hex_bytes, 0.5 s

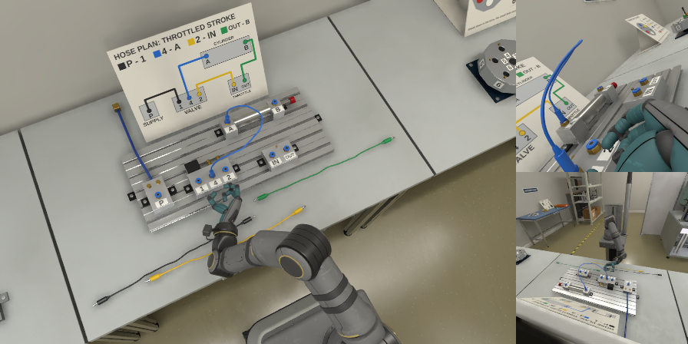R -60 1121 409, -56 23 80, 82 -2 58, 14, tips 15 21 91, 14 58 91, 5 36 62. Camera 2048, 4 92 38, 100 -4 0

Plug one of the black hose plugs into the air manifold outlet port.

82F7D968198059F577D23800800800800800800800800800
